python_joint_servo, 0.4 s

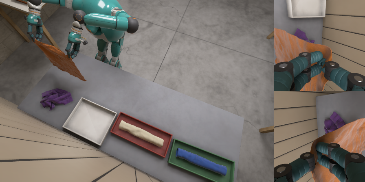R joints 133 66 -69 105 -100 85 69, 579 -108 395, 71 10 -70, -70 0 -71, 0, tips 0 -5 146, 12 3 147, -12 5 148. L joints 138 77 -80 107 -95 76 62, 585 170 388, 70 -10 -71, 71 -1 70, 0, tips 0 6 146, 12 -3 147, -12 -3 148. Torso joints 411. Base. Camera 940 769 1116, -39 -15 -91, -42 91 2
right.servo_j([2.326, 1.154, -1.208, 1.840, -1.751, 1.479, 1.203])
right.gripper.move(0.000)
right.move_thumb(0.000, -0.005, 0.146)
right.move_index(0.012, 0.003, 0.147)
right.move_middle(-0.012, 0.005, 0.148)
left.servo_j([2.413, 1.339, -1.395, 1.872, -1.657, 1.326, 1.075])
left.gripper.move(0.000)
left.move_thumb(0.000, 0.006, 0.146)
left.move_index(0.012, -0.003, 0.147)
left.move_middle(-0.012, -0.003, 0.148)
torso.move(0.411)
base.move(0.000, 0.000, 0.000)

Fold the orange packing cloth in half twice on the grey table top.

right.servo_j([2.325, 1.157, -1.208, 1.842, -1.751, 1.479, 1.202])
right.move_thumb(0.000, 0.010, 0.139)
right.move_index(0.012, -0.009, 0.141)
right.move_middle(-0.012, -0.007, 0.142)
left.move_thumb(0.000, -0.009, 0.139)
left.move_index(0.012, 0.009, 0.141)
left.move_middle(-0.012, 0.010, 0.141)
